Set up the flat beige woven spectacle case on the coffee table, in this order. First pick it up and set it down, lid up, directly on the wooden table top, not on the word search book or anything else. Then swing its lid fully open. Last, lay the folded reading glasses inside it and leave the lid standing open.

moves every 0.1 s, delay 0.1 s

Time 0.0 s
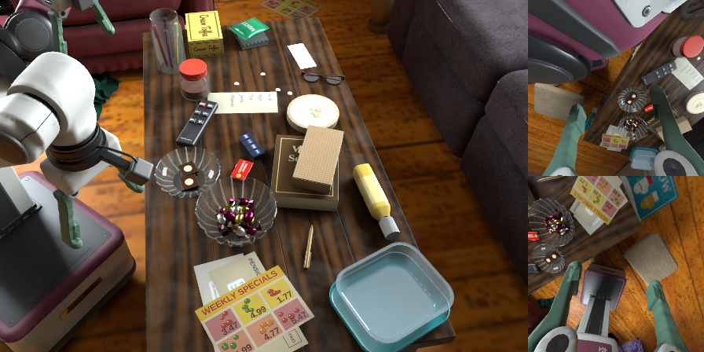C550 R443639352500600500441500419100e387603356 L413640454500600500559500581100e412599512

hold
L501500499
L505499497498497499500
L513498493495492497500
R500500500 L522498488491487495500
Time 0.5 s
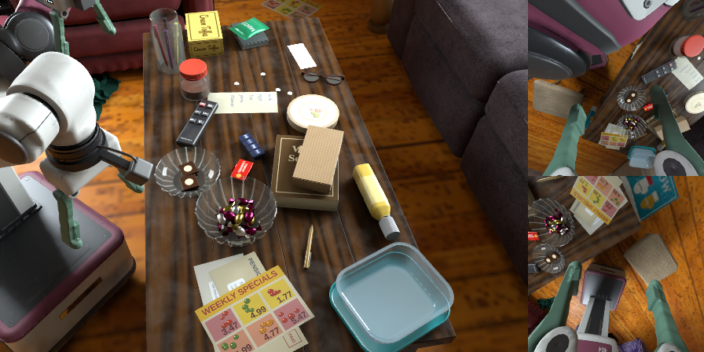C550 R443639352500600500441500419100e387603356 L415640453501600498556501583100e412599512

L531497484488482494500
L539494480485477494500
L547492477481473495500
L556490476477468496500
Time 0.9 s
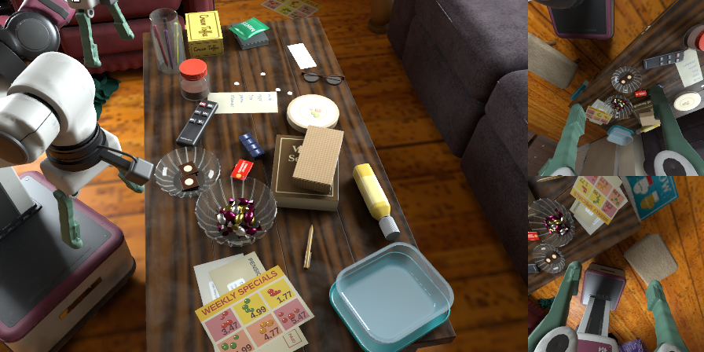C550 R443639352500600500441500419100e387603356 L430638445512597480529516594100e418604512

L564489476474463498500
L570489477471459500500e524526494
L575490480469456503500e525530492
L580493485467454507500
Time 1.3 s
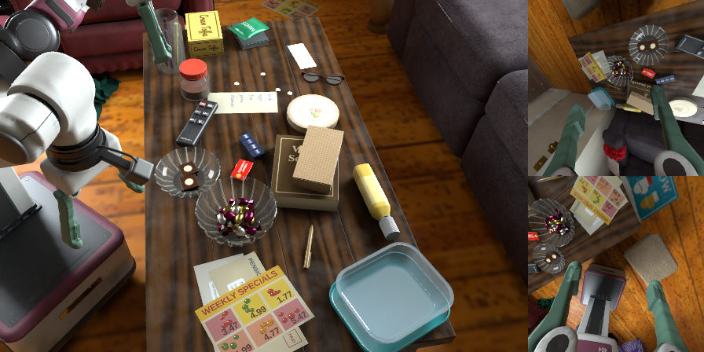C550 R443639352500600500441500419100e387603356 L462633434534582453468557576100e432620509

L583499490466454510500
L583506495466453512500
L580515501466454513500
L576525505468455514500
